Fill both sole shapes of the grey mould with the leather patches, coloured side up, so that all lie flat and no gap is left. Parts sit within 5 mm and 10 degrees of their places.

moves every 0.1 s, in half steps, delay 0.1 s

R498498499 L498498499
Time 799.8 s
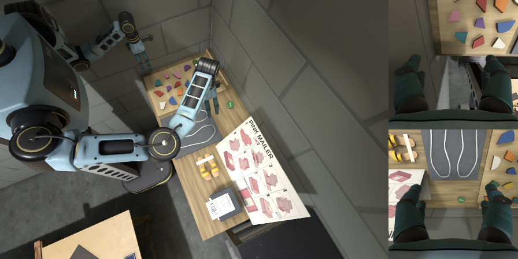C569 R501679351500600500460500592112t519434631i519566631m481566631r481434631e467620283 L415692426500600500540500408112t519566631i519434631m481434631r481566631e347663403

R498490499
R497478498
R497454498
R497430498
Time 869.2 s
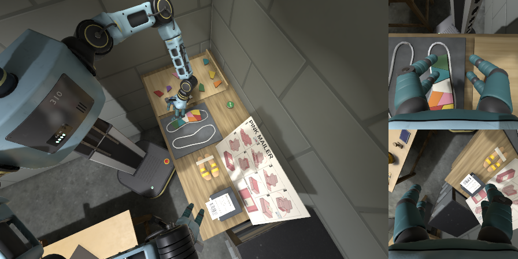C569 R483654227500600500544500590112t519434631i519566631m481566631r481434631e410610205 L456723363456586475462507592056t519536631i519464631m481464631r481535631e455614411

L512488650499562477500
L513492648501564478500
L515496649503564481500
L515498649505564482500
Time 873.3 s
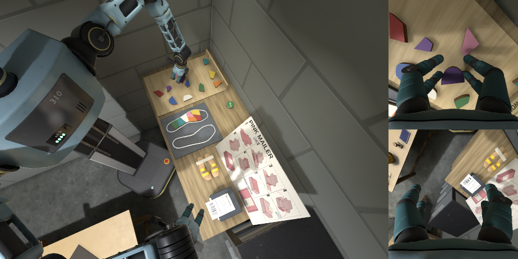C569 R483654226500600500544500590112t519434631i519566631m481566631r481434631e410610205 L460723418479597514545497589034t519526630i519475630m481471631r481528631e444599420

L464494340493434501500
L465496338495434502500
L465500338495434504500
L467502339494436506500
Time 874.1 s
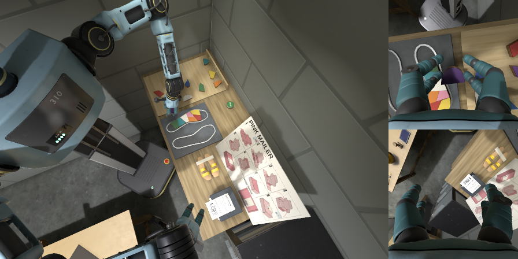C569 R483654227500600500544500590112t519434631i519566631m481566631r481434631e410610205 L449724361473596490469501595034t519526630i519475630m481471631r481528631e450611415

L479522391498456508500
L484528425499470506500
L490526460498484504500
L495518484
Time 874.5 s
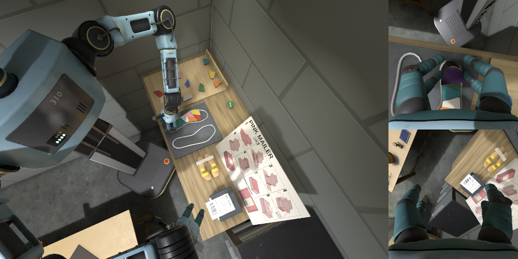C569 R483654226500600500544500590112t519434631i519566631m481566631r481434631e410611205 L446728343472594482446499584034t519526630i519475630m481471631r481528631e456621407

hold
L497502501
hold
hold
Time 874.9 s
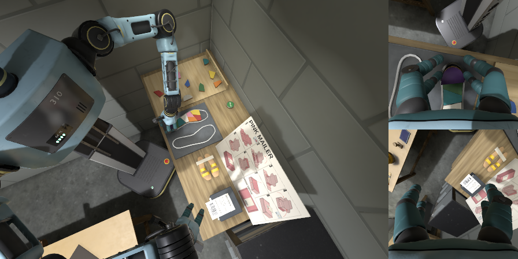C569 R483654227500600500544500590112t519434631i519566631m481566631r481434631e410611205 L446730342472594481445500583034t519526630i519475630m481471631r481528631e456624406

hold
L496504498500498500500
L493508496
L493512496
L496514498
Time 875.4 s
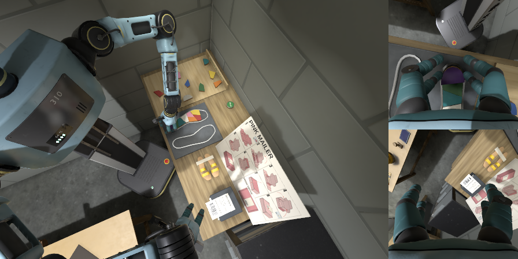C569 R483654227500600500544500590112t519434631i519566631m481566631r481434631e410611205 L446731341472594481444500583034t519526630i519475630m481471631r481528631e456624405

L500514500
L499510502
L499508502
L497508501
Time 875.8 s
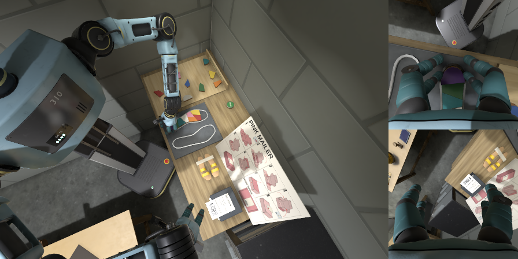C569 R483654226500600500544500590112t519434631i519566631m481566631r481434631e410611205 L446733341472594481444500583034t519526630i519475630m481471631r481528631e456626404

Lt500502501i500497501m500502500r500499500
Lt500506501i500493501m500497500r500503500
Lt500509501i500491501m500495500r500506500
Li500492500m500494500r500506500
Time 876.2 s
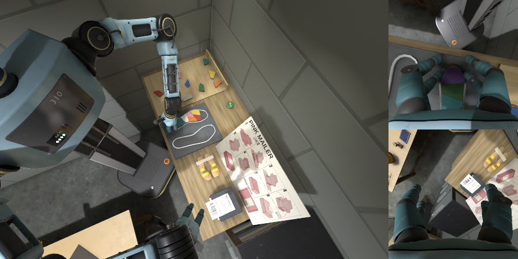C569 R483654226500600500544500590112t519434631i519566631m481566631r481434631e410611205 L446734341472594481444500583041t519529631i519472631m481470631r481530631e456626404

Li500495500m500496500
hold
hold
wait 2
L497478501
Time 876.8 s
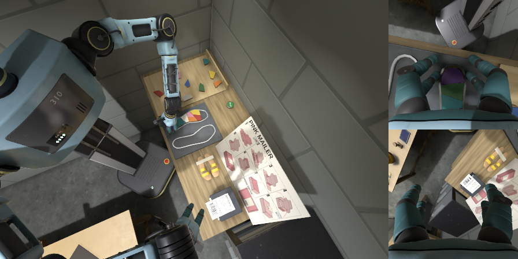C569 R483654226500600500544500590112t519434631i519566631m481566631r481434631e410611205 L446734341472594481444500583053t519535631i519466631m481465631r481535631e456626404

L500456509
L499438547498502504500
L500436593496506507500t500506500i500494500m500494500r500505500
L500450634494508511500
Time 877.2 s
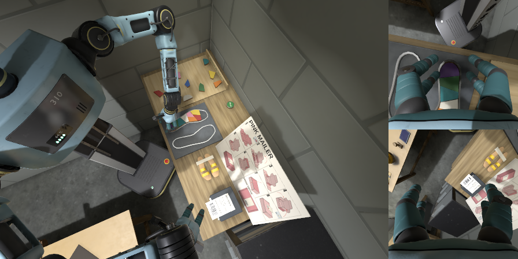C569 R483654226500600500544500590112t519434631i519566631m481566631r481434631e410611205 L446727346471594481445500583053t519535631i519466631m481465631r481535631e455622408

L502470656493510512500m500495500
L502492660492510514500
L504508648493510512500
L502524615495508509500
